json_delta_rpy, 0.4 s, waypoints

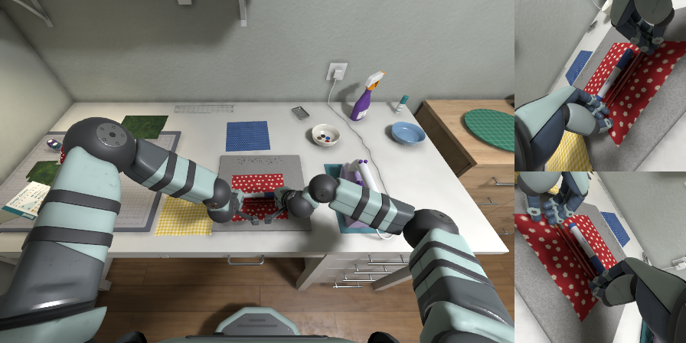R 488 -77 161, 0 0 -100, 98 22 0, 0, tips 11 37 102, 19 42 106, 3 42 105, -11 42 102. L 478 64 161, 0 0 -100, -99 12 0, 8, tips 13 -29 104, 18 -49 105, 3 -50 105, -10 -50 102. Base. Head 0 52. Camera 130 -1 815, 61 0 -79, 0 -100 0

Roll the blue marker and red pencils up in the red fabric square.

{"right": {"position": {"x": 1.3, "y": -0.5, "z": -13.6}, "grip": 0.07, "thumb": {"thumb_x": -1.0, "thumb_y": -10.6, "thumb_z": 1.1}, "index": {"index_x": 1.0, "index_y": 8.6, "index_z": 1.0}, "middle": {"middle_x": 0.0, "middle_y": 7.1, "middle_z": 0.0}, "ring": {"ring_x": 0.0, "ring_y": 8.4, "ring_z": 0.0}}, "left": {"position": {"x": 0.1, "y": 0.1, "z": -13.3}, "grip": 0.06, "thumb": {"thumb_x": 0.1, "thumb_y": -1.9, "thumb_z": -0.6}, "index": {"index_x": 0.0, "index_y": 0.0, "index_z": -0.6}, "ring": {"ring_x": 0.0, "ring_y": -0.7, "ring_z": -0.5}}}
